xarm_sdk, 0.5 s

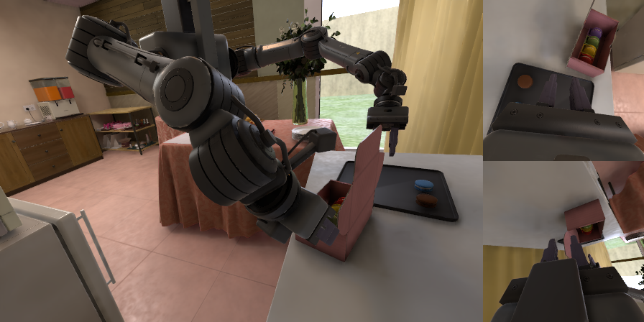R 683 -318 946, 16 64 -75, -97 26 2, 28. L 690 77 948, 15 -63 -76, -97 -23 0, 28. Base. Camera 800 -592 1184, -65 66 -37, 74 67 -11
right.set_servo_cartesian([683.3, -317.8, 946.5, 178.7, 41.4, -105.7])
right.set_gripper_position(257)
left.set_servo_cartesian([689.8, 76.5, 947.7, 179.7, -40.1, -76.3])
left.set_gripper_position(252)
base.move(0.0, 0.0, 0.0)

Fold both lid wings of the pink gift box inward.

right.set_servo_cartesian([688.7, -306.7, 942.9, 180.1, 40.1, -104.7])
left.set_servo_cartesian([691.2, 65.8, 943.4, 179.7, -40.1, -76.3])
